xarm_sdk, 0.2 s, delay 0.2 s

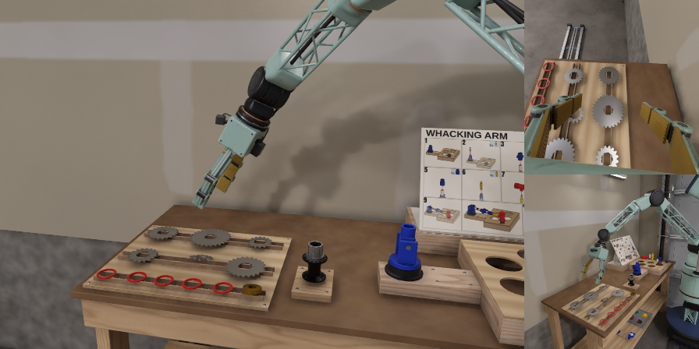R 599 871 142, 5 48 -88, 99 -11 -1, 141. Base. Camera -468 508 519, 94 19 -27, 20 -98 1
arm.set_servo_cartesian([599.5, 870.7, 142.2, -179.5, -29.0, 83.6])
arm.set_gripper_position(681)
base.move(0.0, 0.0, 0.0)

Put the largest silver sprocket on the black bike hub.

arm.set_servo_cartesian([600.7, 880.0, 84.6, -179.8, -29.9, 83.7])
